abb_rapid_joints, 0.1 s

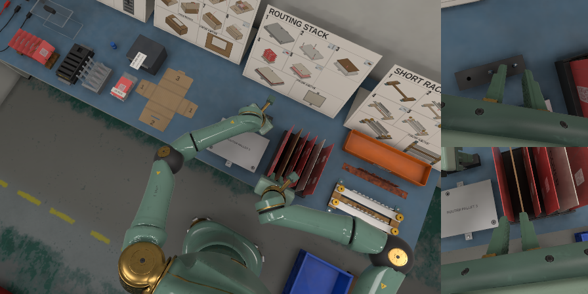R joints 103 8 -103 113 90 -103 -41, 457 26 171, 54 2 -84, 4 -100 1, 17. L joints 68 25 -66 69 73 -71 -146, 666 152 55, 45 -21 -87, -43 -90 -1, 25. Torso joints 312. Base. Camera 290 151 1101, 18 9 -98, 49 -87 0
T_ROB_R: MoveAbsJ [103.4,7.9,-103.3,112.5,89.9,-102.6,-41.0], vmax, fine, tool0;
T_ROB_R: g_MoveTo 17.1;
T_ROB_L: MoveAbsJ [67.8,25.5,-65.6,69.1,73.3,-71.1,-145.7], vmax, fine, tool0;
T_ROB_L: g_MoveTo 24.7;
Set_torso [312.5];
Set_base [0.0,0.0,0.0];

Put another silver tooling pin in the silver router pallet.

T_ROB_L: MoveAbsJ [67.9,24.8,-65.6,67.7,73.1,-70.5,-146.5], vmax, fine, tool0;
Set_base [0.0,-0.1,0.0];
